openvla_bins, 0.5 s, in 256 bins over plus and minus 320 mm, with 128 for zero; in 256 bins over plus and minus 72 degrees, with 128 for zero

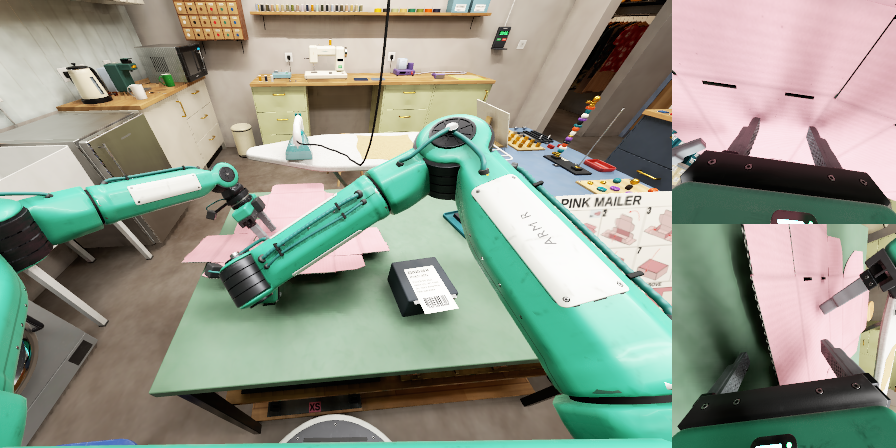R -154 122 574, -5 15 99, -6 -99 15, 105. L -207 30 698, 50 74 45, -8 -47 88, 69. Base. Head -1 41. Camera 523, 0 -75 -66

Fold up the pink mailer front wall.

128 128 129 128 128 128 208 129 136 131 150 127 130 160 128 128 128 128 128
